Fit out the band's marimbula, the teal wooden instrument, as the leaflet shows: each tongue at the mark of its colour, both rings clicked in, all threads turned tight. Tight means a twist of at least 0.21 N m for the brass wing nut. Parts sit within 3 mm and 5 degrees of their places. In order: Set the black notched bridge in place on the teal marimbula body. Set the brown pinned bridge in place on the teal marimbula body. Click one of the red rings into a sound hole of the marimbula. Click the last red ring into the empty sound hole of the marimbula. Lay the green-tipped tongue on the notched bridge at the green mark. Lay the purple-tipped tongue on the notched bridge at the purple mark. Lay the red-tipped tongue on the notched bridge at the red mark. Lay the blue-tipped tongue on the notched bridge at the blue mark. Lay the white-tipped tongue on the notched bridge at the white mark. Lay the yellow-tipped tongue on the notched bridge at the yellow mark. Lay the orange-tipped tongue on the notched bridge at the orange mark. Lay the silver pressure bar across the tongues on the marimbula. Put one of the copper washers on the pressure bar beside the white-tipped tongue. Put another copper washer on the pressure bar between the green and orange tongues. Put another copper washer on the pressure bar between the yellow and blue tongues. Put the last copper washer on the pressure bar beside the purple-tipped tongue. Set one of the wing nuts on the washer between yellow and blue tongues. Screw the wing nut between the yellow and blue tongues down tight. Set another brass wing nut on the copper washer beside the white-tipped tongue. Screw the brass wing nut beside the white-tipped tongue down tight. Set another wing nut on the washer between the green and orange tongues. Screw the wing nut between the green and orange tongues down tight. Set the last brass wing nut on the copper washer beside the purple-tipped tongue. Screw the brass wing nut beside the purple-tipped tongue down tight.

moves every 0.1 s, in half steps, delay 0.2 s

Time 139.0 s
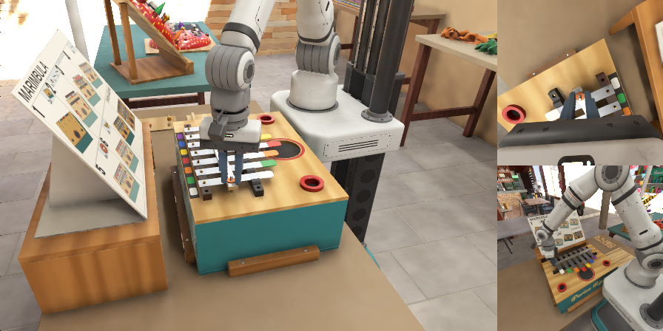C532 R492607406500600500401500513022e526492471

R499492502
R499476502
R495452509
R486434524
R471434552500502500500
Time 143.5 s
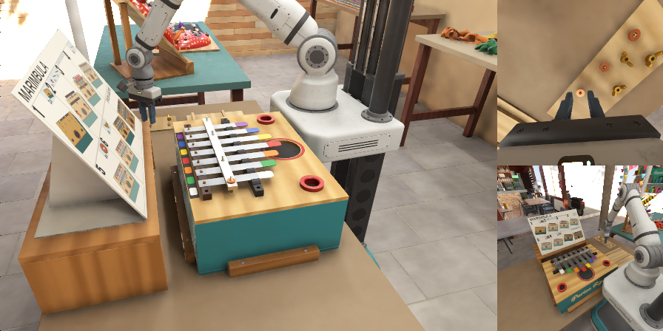C532 R415645552500600500413500550028e472515540

R500506500
hold
hold
hold
R500498500500500500472
hold
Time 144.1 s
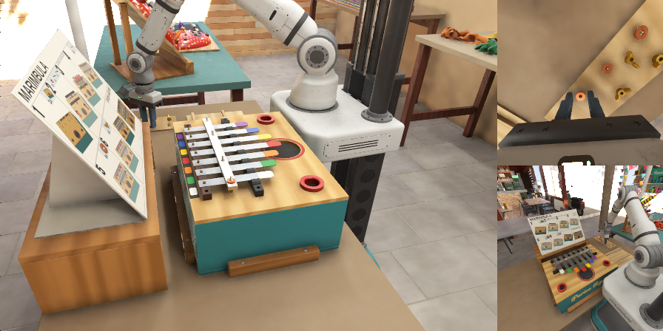C532 R415648552500600500413500550028e471516540

hold
R500500500
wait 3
R500498500
R500488500
R500474500
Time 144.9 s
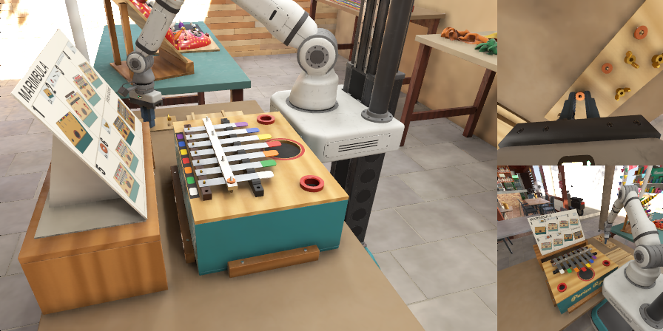C532 R415647552500600500413500550016e471516540

R503454495
R512432484
R522416464
R534408443
R545412424
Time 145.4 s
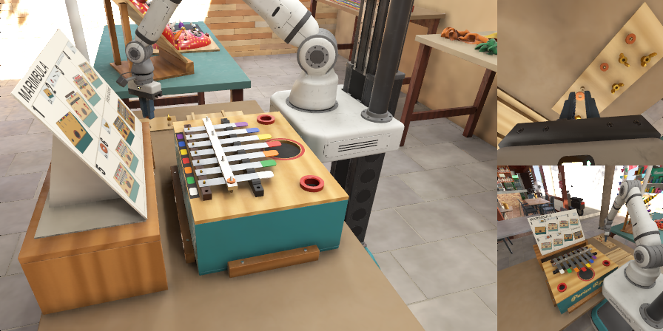C532 R416634548500600500413500550016e478507537

R553418413
R559428407
R559436403
R561442399
R563446396
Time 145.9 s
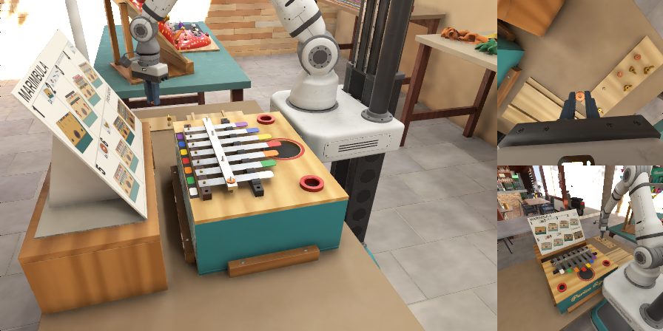C532 R429614526500600501413499550016e495490525

R566452395
R566456395
R565460392
R566462390
R566464390
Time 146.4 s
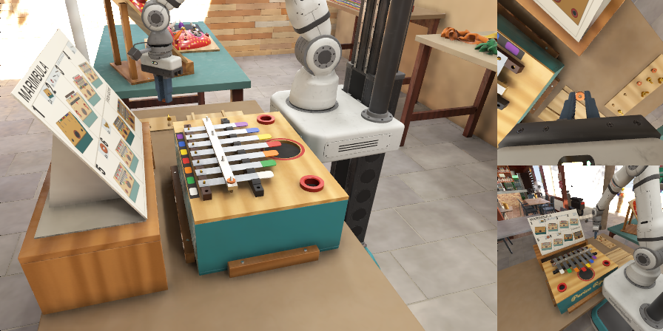C532 R445602500500600501413499550016e512481515

R568468391
R567472389
R568476387
R568478387
R568482387
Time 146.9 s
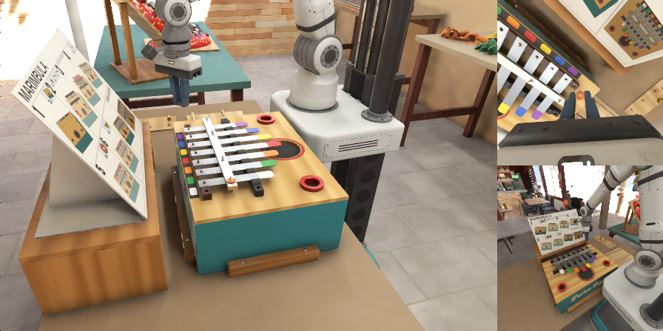C532 R461594471500600501413499550016e524478507

R568488387
R569494385
R567502389
R564512394
R556526408
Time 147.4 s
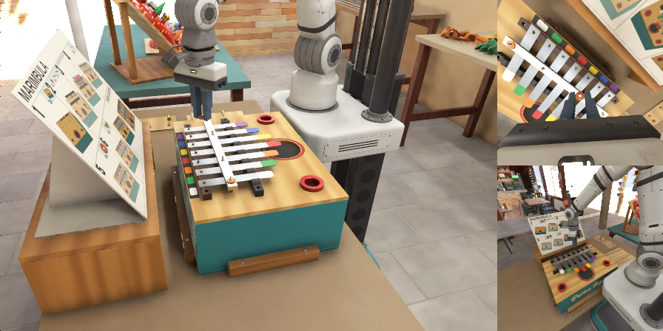C532 R478591443499600501413499550016e529479498

R545538429
R528544454
R513544477
R502532492
R501516498
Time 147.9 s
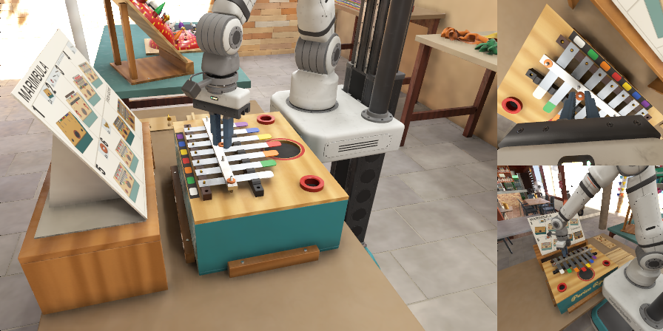C532 R487600427500600501413500550016e528483486

hold
hold
hold
R500502500
R498504499
R498508499
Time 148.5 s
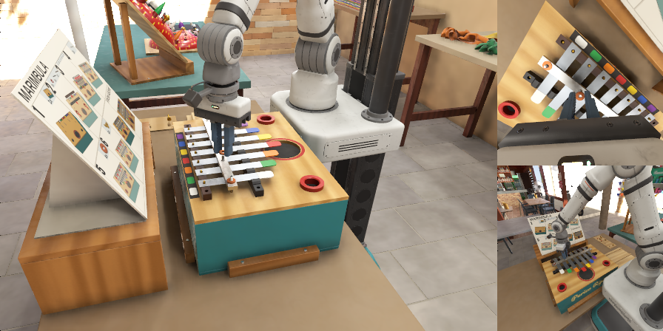C532 R488602427500600500413500550016e527484485

R500508500
R502510501
R500508500
R500510500
R500510500
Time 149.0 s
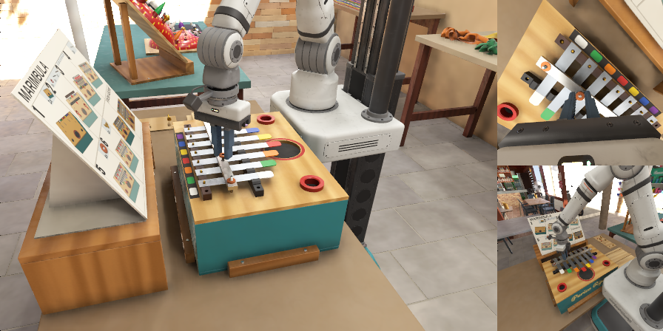C532 R487605427500600500413500550016e526485484

R500510500
R500510500
R500508500
hold
hold
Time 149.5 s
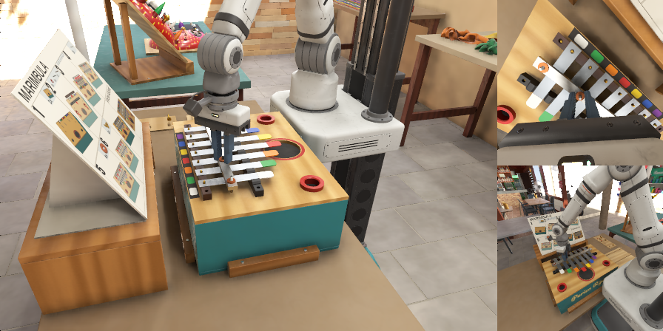C532 R487607427500600500413500550016e526485483

R500502500500500500511
hold
hold
hold
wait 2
R499494502
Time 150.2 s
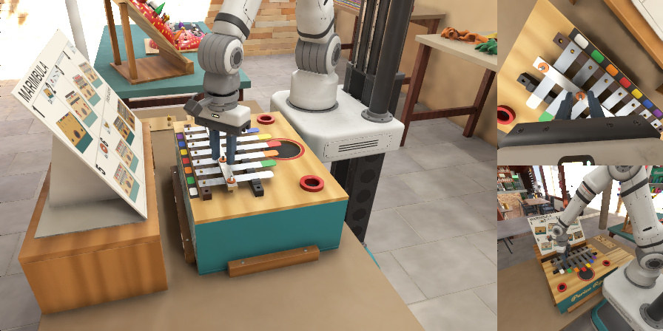C532 R487607427500600500413500550027e526485483

R499476502
R493454508
R485434519
R464438544500502500500
R440454574500504500500
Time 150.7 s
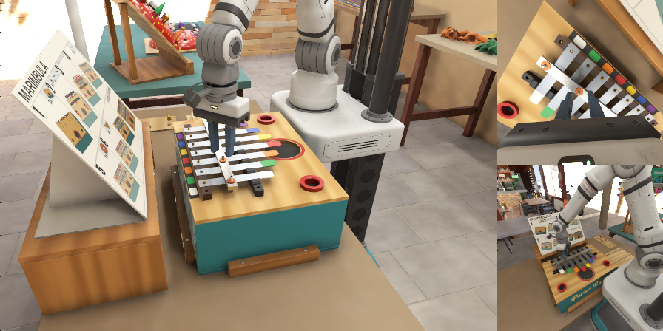C532 R486599429500600500413500550027e528483488

R425478598501506498500
R418494605500506500500
R418504605502506501500
R418512605502506501500
R416516604502508501500
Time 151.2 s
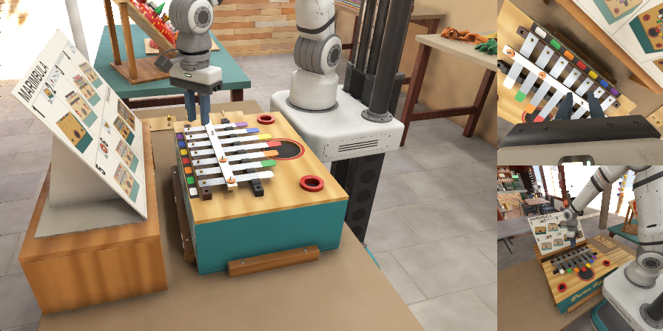C532 R469593452500600500415500553027e525479500

R416520604502508501500
R418524605502506501500
R419528604502506501500
R419530604502506501500
R419532604502506501500
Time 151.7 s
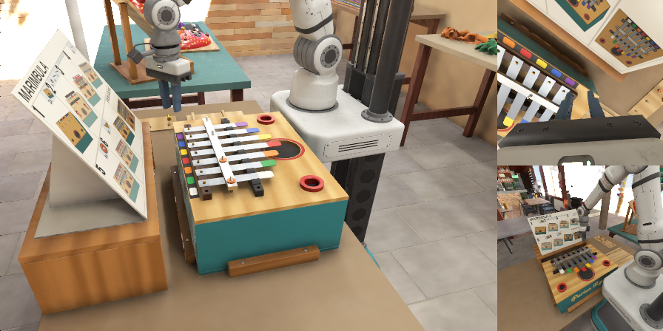C532 R449598479501600500419501559027e514481507

R419536604501508503500
R420538602501508503500
R420540602502506501500
R418542601502506501500
R421546600502506501500
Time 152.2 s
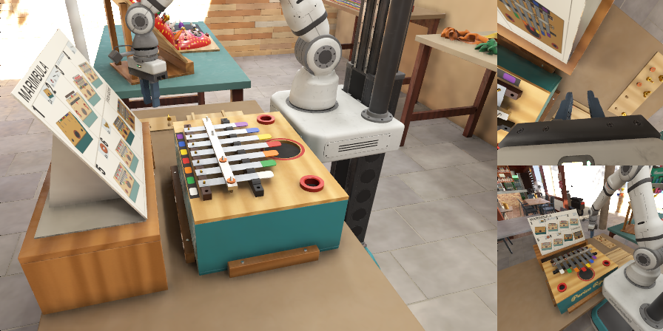C532 R429607505501600500423501563027e499488516

R422550598502506501500
R425554598500506500500
R424558595499508502500
R427562592501508503500
R434566585502506501500
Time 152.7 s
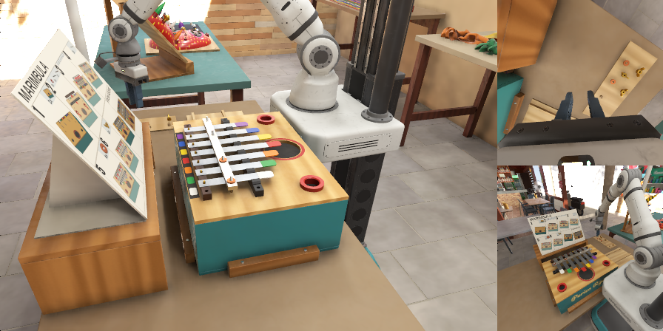C532 R410620530501600499426501568027e481502527

R444570572502504501500
R456570553
R472562533501502503500
R487550515
R495534504
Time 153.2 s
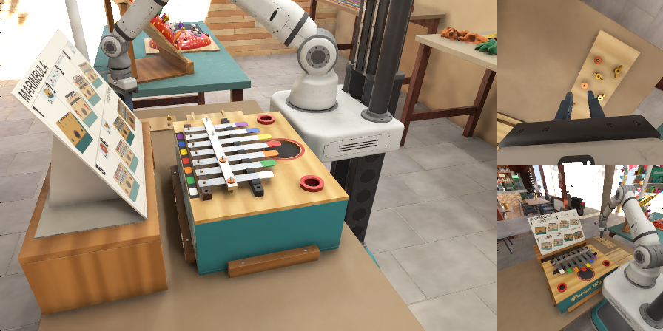C532 R398636547501600500429501570027e469519536

hold
hold
hold
hold
R500510500
R501518498
